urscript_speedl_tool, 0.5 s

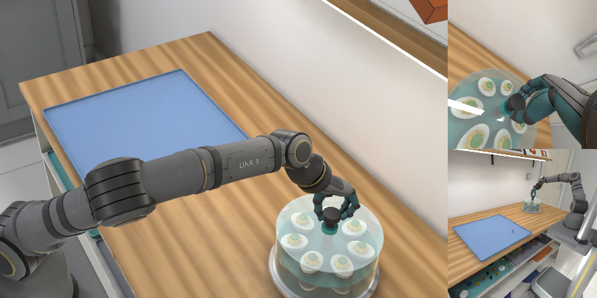R 212 853 830, -1 100 0, 99 1 17, 30, tips 11 18 104, 20 61 105, 6 60 105. Base. Camera 1021, 0 64 77, 100 0 0

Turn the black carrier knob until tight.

speedl(in_tool([-0.001, 0.000, -0.001, -0.01, 0.01, 1.77]), a=5)
rq_move(207)
set_thumb([0.000, 0.000, 0.000])
set_index([0.000, 0.000, 0.000])
set_middle([0.000, 0.000, 0.000])
set_base([0.000, 0.000, 0.000])
